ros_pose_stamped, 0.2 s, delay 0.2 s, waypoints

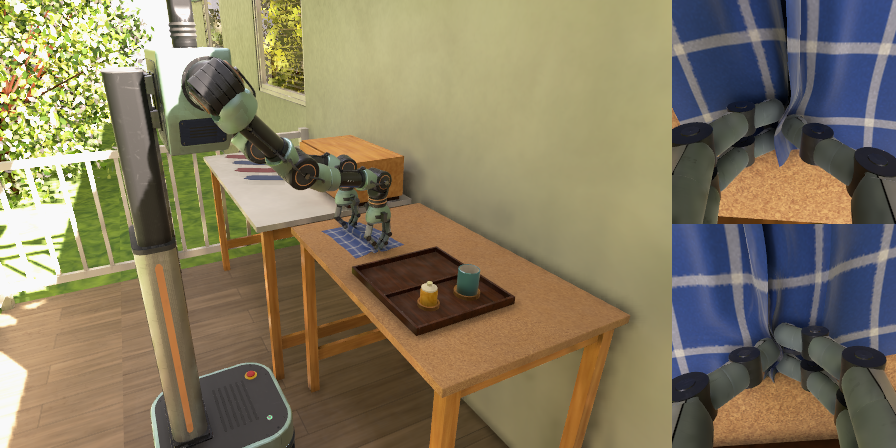R 590 -100 17, 5 0 -100, 100 0 5, 0, tips 0 -12 145, 12 2 146, -12 1 146. L 573 103 16, 2 0 -100, -100 0 -2, 0, tips 0 7 143, 12 -8 145, -12 -9 146. Base. Camera -135 -1265 677, 40 83 -39, 90 -44 -2
right_pose: {position: {x: 0.5900, y: -0.1002, z: 0.0171}, orientation: {x: 0.707, y: 0.707, z: 0.018, w: 0.017}}
right_gripper: {position: 0.0000}
right_thumb: {thumb_x: 0.0000, thumb_y: -0.0117, thumb_z: 0.1447}
right_index: {index_x: 0.0115, index_y: 0.0019, index_z: 0.1458}
right_middle: {middle_x: -0.0115, middle_y: 0.0012, middle_z: 0.1461}
left_pose: {position: {x: 0.5732, y: 0.1030, z: 0.0163}, orientation: {x: -0.708, y: 0.706, z: -0.008, w: 0.004}}
left_gripper: {position: 0.0000}
left_thumb: {thumb_x: 0.0000, thumb_y: 0.0071, thumb_z: 0.1432}
left_index: {index_x: 0.0115, index_y: -0.0083, index_z: 0.1454}
left_middle: {middle_x: -0.0115, middle_y: -0.0091, middle_z: 0.1458}
base: {forward: 0.0000, left: 0.0000, turn_left: 0.000}

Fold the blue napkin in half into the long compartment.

right_pose: {position: {x: 0.5900, y: -0.0994, z: 0.0338}, orientation: {x: 0.709, y: 0.705, z: 0.014, w: 0.013}}
right_gripper: {position: 0.0011}
right_thumb: {thumb_x: 0.0000, thumb_y: -0.0020, thumb_z: 0.1407}
right_index: {index_x: 0.0115, index_y: -0.0046, index_z: 0.1429}
right_middle: {middle_x: -0.0115, middle_y: -0.0061, middle_z: 0.1432}
left_pose: {position: {x: 0.5719, y: 0.1034, z: 0.0320}, orientation: {x: -0.707, y: 0.707, z: -0.003, w: -0.001}}
left_thumb: {thumb_x: 0.0000, thumb_y: 0.0016, thumb_z: 0.1405}
left_index: {index_x: 0.0115, index_y: -0.0027, index_z: 0.1433}
left_middle: {middle_x: -0.0115, middle_y: -0.0019, middle_z: 0.1429}
base: {forward: 0.0002, left: -0.0005, turn_left: 0.000}
